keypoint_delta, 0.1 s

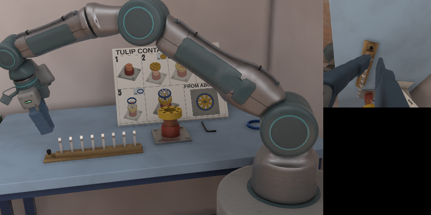R -358 389 1031, 17 95 25, -16 -22 96, 18. Camera 491, -1 32 95, 100 4 0

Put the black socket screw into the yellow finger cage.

R486530495512498502513497502
